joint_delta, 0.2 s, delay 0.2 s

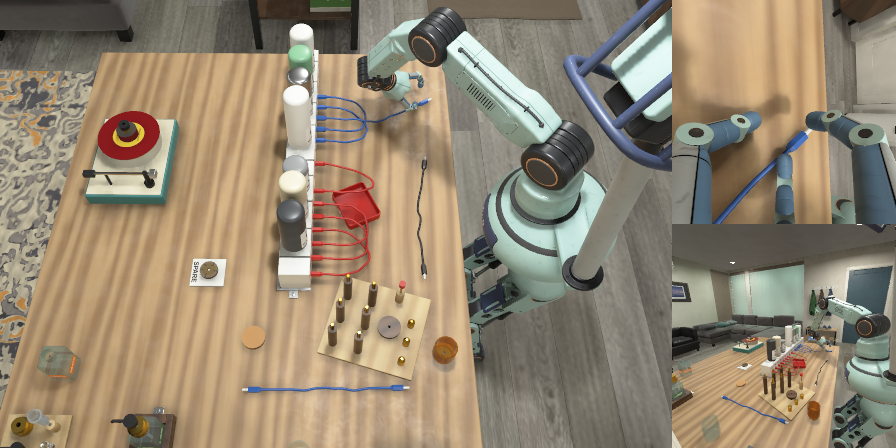R joints 44 60 84 133 -53 20, 236 -491 32, -56 -36 -74, -78 53 33, 52, tips 0 -34 146, 29 17 147, -29 18 146. Torso joints 285. Base. Camera 462 810 1469, 1 -50 -87, -100 0 0

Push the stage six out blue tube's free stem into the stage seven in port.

R487459511522474480501t500501501i500500500m500499500 B500500500
